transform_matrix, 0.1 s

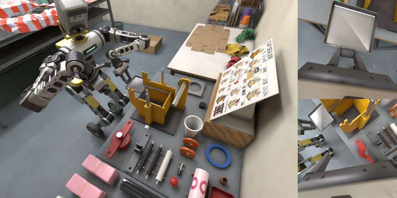R 466 -244 282, 14 34 -93, 92 -40 0, 110. L 340 46 80, 47 1 -88, 3 -100 0, 39. Base. Camera 877 -560 749, -35 57 -74, 87 48 -5
right matrix: 0.368 0.918 0.144 0.466 0.852 -0.396 0.342 -0.244 0.371 -0.003 -0.928 0.282; gripper: 0.110
left matrix: 0.882 0.033 0.470 0.340 0.030 -0.999 0.014 0.046 0.470 0.001 -0.883 0.080; gripper: 0.039
base: 0.000 0.000 0.000

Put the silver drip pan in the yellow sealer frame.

right matrix: 0.368 0.918 0.145 0.466 0.852 -0.396 0.343 -0.244 0.372 -0.003 -0.928 0.282
left matrix: 0.883 0.032 0.469 0.335 0.032 -0.999 0.008 -0.005 0.469 0.008 -0.883 0.063; gripper: 0.029
